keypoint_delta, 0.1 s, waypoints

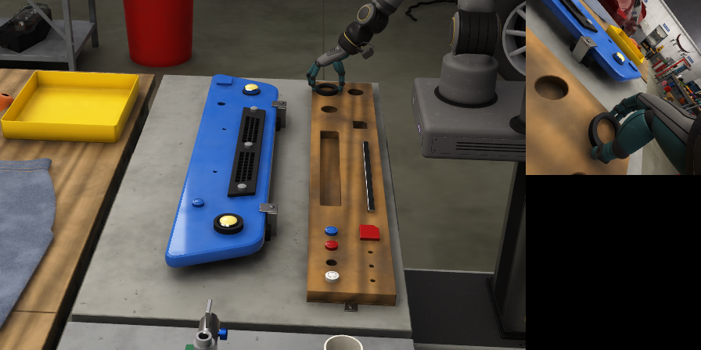R 182 955 2103, 0 100 0, -100 0 6, 55, tips 13 4 105, 18 71 106, 3 71 105. Base. Camera 969, 1 50 86, 100 -2 0

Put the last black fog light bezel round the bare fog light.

R499500500487500501517500499t500506500i500498500m500499500 B500499500
